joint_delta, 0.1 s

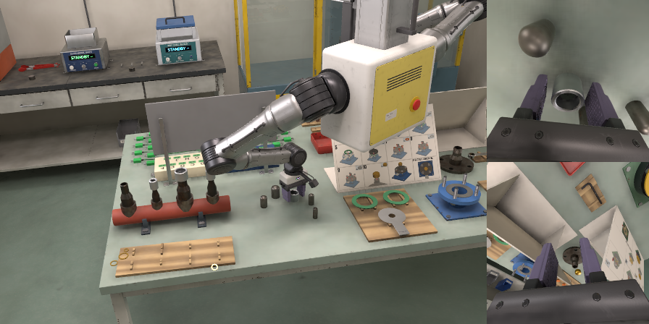R joints 8 109 -23 137 -87 66 9, 299 -420 338, 0 0 -100, 52 -85 0, 34. L joints 51 29 -108 114 42 -76 90, 279 80 23, 0 0 -100, 13 99 0, 55. Torso joints 468. Base. Camera -836 1116 1045, 70 -51 -50, -61 -79 -6

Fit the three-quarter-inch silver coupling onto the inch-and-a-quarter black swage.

R500500501500500500500500 L496499499492497506496500 B500500500
